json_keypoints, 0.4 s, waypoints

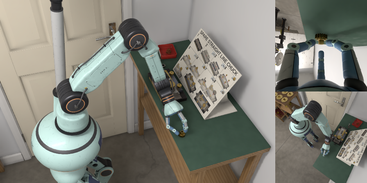R 462 -98 36, 27 -72 -64, 94 4 35, 33, tips 0 -26 146, 21 12 146, -21 12 146. Base. Camera 84 -984 1215, 13 70 -70, 98 -18 -1
{"arm": {"points": [429.9, -11.8, 113.5, 437.1, -99.1, 27.1, 487.1, -97.1, 45.8], "thumb": [0.0, -26.1, 146.3], "index": [20.6, 11.9, 145.8], "middle": [-20.8, 12.3, 145.6]}, "base": [0.0, 0.0, 0.000]}

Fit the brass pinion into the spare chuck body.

{"arm": {"points": [430.7, -13.9, 110.4, 444.6, -100.9, 26.6, 481.5, -99.5, 40.5], "thumb": [0.0, -22.3, 146.5], "index": [17.6, 10.3, 146.1], "middle": [-18.9, 10.6, 145.9]}, "base": [-0.4, 0.0, -0.001]}
